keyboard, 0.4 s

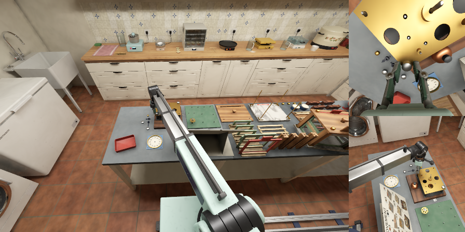R -149 790 760, 0 100 0, 86 0 -51, 32. Base. Head -2 48. Camera 900, 0 74 67, 100 0 0

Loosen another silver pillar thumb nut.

> e51
